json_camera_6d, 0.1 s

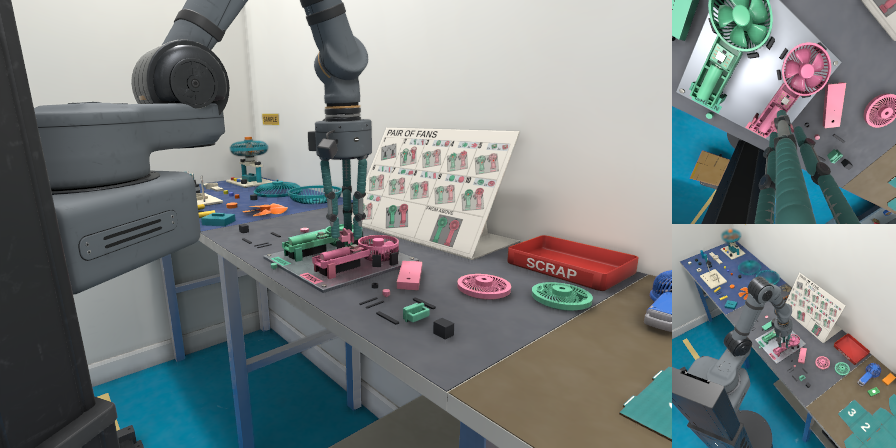R 21 8 817, 4 96 27, 91 -15 38, 31. Base. Camera 319, -3 -96 -26
{"arm": {"position": [0.021, 0.008, 0.817], "rotation": [-0.408, -0.230, 0.884, 0.912, -0.146, 0.383], "gripper": 0.031}, "base": [0.000, 0.000, 0.000]}

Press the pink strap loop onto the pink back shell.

{"arm": {"position": [-0.020, 0.016, 0.804], "rotation": [-0.623, -0.187, 0.760, 0.782, -0.187, 0.595], "gripper": 0.018}, "base": [0.000, 0.000, 0.000]}
